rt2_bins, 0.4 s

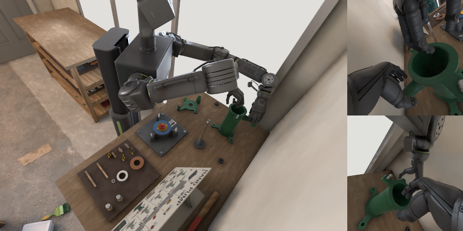R 493 51 225, -1 -9 -100, 99 -11 0, 36, tips 12 15 104, 20 64 105, 5 64 105, -8 34 55, -18 33 50. L 605 39 177, 0 0 -100, 12 99 0, 50, tips 13 -8 104, 18 -71 105, 3 -70 105, -10 -71 102, -23 -73 92. Base. Camera 285 -623 839, -9 63 -77, 97 23 7

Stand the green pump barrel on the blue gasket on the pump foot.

0 128 128 105 129 127 128 141 128 128 128 128 128 128 128 128 128 128 128 128 128 128 128 128 128 105 128 128 128 98 128 128 128 128 128 128 128 128 128 128 128 128 128 128 128 128 128 128
